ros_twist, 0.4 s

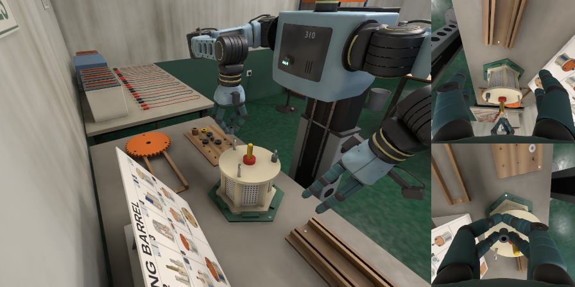R 372 26 221, 0 -1 -100, -100 7 0, 0, tips 19 -8 128, 19 5 127, -19 15 130, -19 -13 130. L 283 335 206, 12 -40 -91, 96 28 0, 112, tips 19 66 131, 19 -66 131, -19 -66 131, -19 66 131. Base. Camera 648 552 538, -34 -77 -54, -91 41 -1

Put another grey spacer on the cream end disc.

right_twist: {linear: {x: 0.072, y: 0.204, z: 0.005}, angular: {x: -0.02, y: 0.00, z: 0.73}}
right_gripper: {position: 0.006}
right_thumb: {thumb_x: 0.000, thumb_y: -0.016, thumb_z: 0.006}
right_index: {index_x: 0.000, index_y: 0.023, index_z: 0.009}
right_middle: {middle_x: 0.000, middle_y: 0.021, middle_z: 0.009}
right_ring: {ring_x: 0.000, ring_y: -0.024, ring_z: 0.012}
left_twist: {linear: {x: 0.000, y: 0.001, z: 0.000}, angular: {x: 0.00, y: 0.00, z: 0.00}}
left_gripper: {position: 0.112}
left_thumb: {thumb_x: 0.000, thumb_y: 0.000, thumb_z: 0.000}
left_index: {index_x: 0.000, index_y: 0.000, index_z: 0.000}
left_middle: {middle_x: 0.000, middle_y: 0.000, middle_z: 0.000}
left_ring: {ring_x: 0.000, ring_y: 0.000, ring_z: 0.000}
cmd_vel: {linear: {x: 0.000, y: 0.000}, angular: {z: 0.000}}
